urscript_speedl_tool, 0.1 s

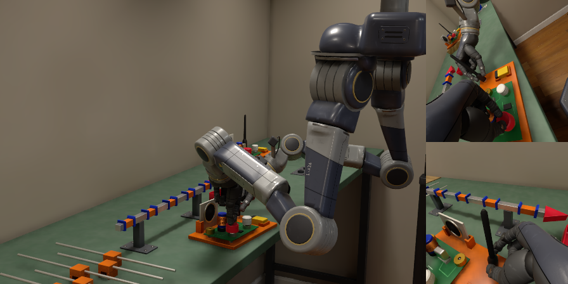R 72 490 1592, -23 77 -60, -93 0 36, 4, tips 16 33 124, 21 60 126, 7 45 63, -10 43 56, -22 41 51. L 51 466 1418, 0 100 2, -30 2 -95, 0, tips 15 -37 124, 16 -58 125, 7 -44 74, -10 -41 66, -22 -39 60. Base. Camera 533, 0 19 98, 100 -1 0

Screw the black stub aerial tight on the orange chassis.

speedl(in_tool([-0.001, -0.004, 0.002, -0.21, -0.04, 0.27]), a=5) # right
rq_move(255) # right
set_thumb([0.000, 0.000, 0.000]) # right
set_index([0.001, -0.016, -0.006]) # right
set_middle([0.000, 0.000, 0.000]) # right
set_ring([0.000, 0.000, 0.000]) # right
set_little([0.000, 0.000, 0.000]) # right
speedl(in_tool([0.000, 0.000, 0.000, 0.00, 0.00, 0.00]), a=5) # left
rq_move(255) # left
set_thumb([0.000, 0.000, 0.000]) # left
set_index([0.000, 0.000, 0.000]) # left
set_middle([0.000, 0.000, 0.000]) # left
set_ring([0.000, 0.000, 0.000]) # left
set_little([0.000, 0.000, 0.000]) # left
set_base([0.000, 0.000, 0.00])
